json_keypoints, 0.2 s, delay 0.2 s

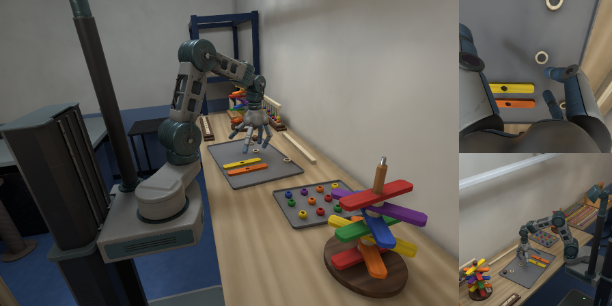R 454 335 71, 0 0 -100, 79 -61 0, 143, tips 0 -126 136, 36 0 160, 0 36 160, -126 0 136. Base. Camera 178 -643 498, 14 90 -42, 98 -19 -8
{"arm": {"points": [454.1, 334.9, 191.3, 389.3, 384.5, 71.3, 518.6, 285.1, 71.2], "thumb": [0.0, -126.4, 135.6], "index": [35.8, 0.0, 160.0], "middle": [0.0, 35.7, 160.0], "ring": [-126.0, 0.0, 135.7]}, "base": [0.0, 0.0, 0.000]}

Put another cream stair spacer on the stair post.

{"arm": {"points": [440.2, 373.7, 178.5, 373.2, 424.9, 58.5, 507.0, 322.2, 58.4], "thumb": [0.0, -125.7, 135.1], "index": [41.7, 0.0, 158.0], "middle": [0.0, 41.6, 158.0], "ring": [-125.9, 0.0, 135.8]}}
